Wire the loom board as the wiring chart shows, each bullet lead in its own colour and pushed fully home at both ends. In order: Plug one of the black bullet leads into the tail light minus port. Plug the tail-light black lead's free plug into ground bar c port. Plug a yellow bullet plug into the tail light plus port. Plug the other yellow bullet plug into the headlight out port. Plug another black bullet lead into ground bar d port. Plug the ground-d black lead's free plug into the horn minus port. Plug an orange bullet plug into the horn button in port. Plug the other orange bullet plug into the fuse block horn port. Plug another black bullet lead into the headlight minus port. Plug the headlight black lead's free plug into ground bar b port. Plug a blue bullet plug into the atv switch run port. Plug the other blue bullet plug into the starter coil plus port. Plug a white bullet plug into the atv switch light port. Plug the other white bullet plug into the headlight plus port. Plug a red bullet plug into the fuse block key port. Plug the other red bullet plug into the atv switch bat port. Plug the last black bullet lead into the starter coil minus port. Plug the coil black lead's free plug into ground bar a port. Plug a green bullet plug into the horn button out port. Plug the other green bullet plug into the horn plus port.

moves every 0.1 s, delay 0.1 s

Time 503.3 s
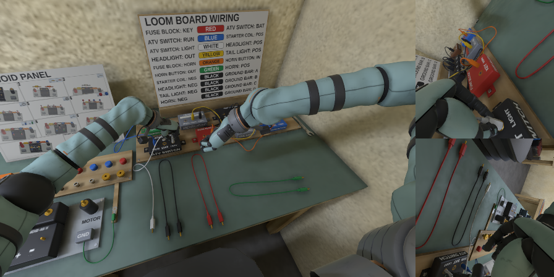C548 R506595335455565561438527426012t514522590i514557591m506537562e603532310 L473622359496599511410501457000t510469603i514452605m506462552e418580282 E484543

L498502500
L499497499
L499496499
hold
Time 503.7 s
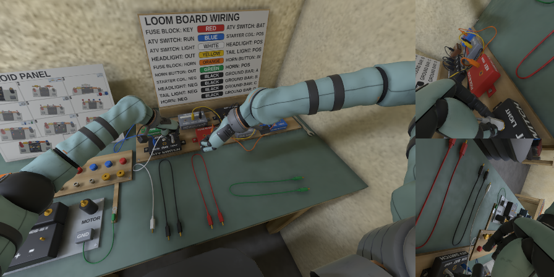C548 R506596335455566561438526426012t514522590i514557591m506537562e603532309 L473621358496599510410501457000t510469604i514453605m506462552e419579281 E484543

hold
Li506532480
L499497499t505476489i504524487m500500502
Lt503494497i500506496m500501504
Lt503507501i499493500m499501508
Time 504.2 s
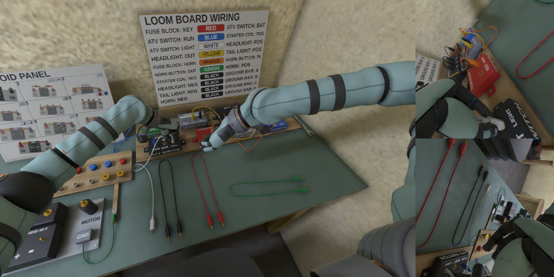C548 R506595335455565561438526426012t514522590i514557591m506537562e604531308 L473621358496599510410500457000t510470604i514453605m506462553e419579281 E484543

Lt502509501i498491500m500501506
Lt502509501i499490501m500500505
Li499494500m500500504
Lt500502500i500498500m500500505
